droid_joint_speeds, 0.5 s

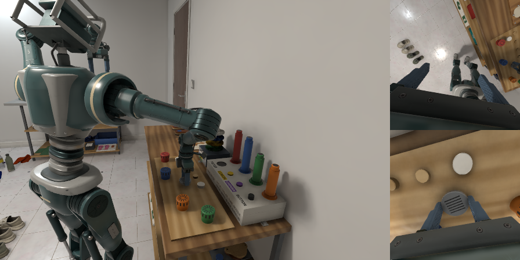R joints 52 80 -90 117 64 -60 92, 307 -363 39, 1 0 -100, -73 -68 -1, 57. L joints -24 134 58 105 135 -99 50, 353 221 504, 0 0 -100, 0 -100 0, 110. Torso joints 493. Base. Camera -439 -755 583, 86 40 -32, 44 -90 5

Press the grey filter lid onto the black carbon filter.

[0.25, -0.01, 0.26, -0.36, 0.45, -0.32, -0.52, 0.59, 0.00, 0.00, 0.00, 0.00, 0.00, 0.00, 0.00, 0.00, 0.000, 0.000, 0.000, 0.000]
